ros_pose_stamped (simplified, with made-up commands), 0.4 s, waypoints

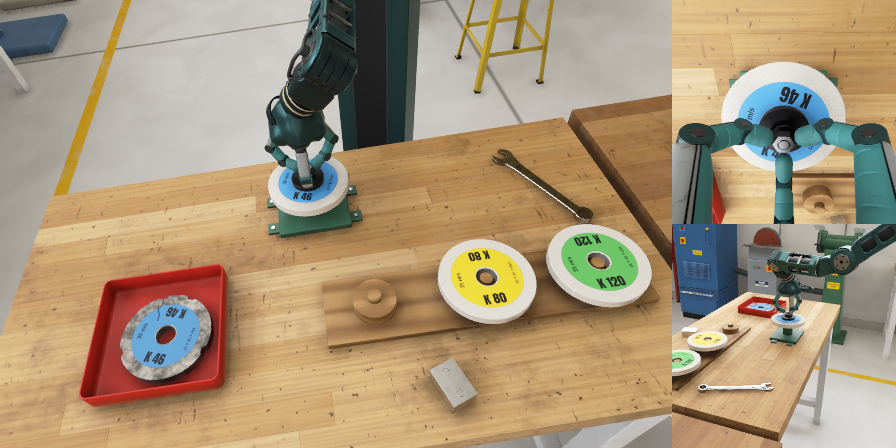R 561 134 108, 0 0 -100, -2 100 0, 26, tips 0 -21 136, 18 11 136, -18 11 136. Base. Camera 1069 479 697, -55 -32 -77, -41 91 -9
pose: {position: {x: 0.5606, y: 0.1344, z: 0.1075}, orientation: {x: 0.010, y: -1.000, z: -0.001, w: 0.001}}
gripper: {position: 0.0259}
thumb: {thumb_x: 0.0000, thumb_y: -0.0214, thumb_z: 0.1357}
index: {index_x: 0.0184, index_y: 0.0106, index_z: 0.1363}
middle: {middle_x: -0.0183, middle_y: 0.0105, middle_z: 0.1360}
base: {forward: 0.0000, left: 0.0000, turn_left: 0.000}

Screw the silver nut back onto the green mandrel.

pose: {position: {x: 0.5596, y: 0.1338, z: 0.1074}, orientation: {x: 0.450, y: -0.893, z: -0.001, w: 0.003}}
gripper: {position: 0.0264}
thumb: {thumb_x: 0.0000, thumb_y: -0.0215, thumb_z: 0.1357}
index: {index_x: 0.0186, index_y: 0.0111, index_z: 0.1366}
middle: {middle_x: -0.0182, middle_y: 0.0104, middle_z: 0.1360}
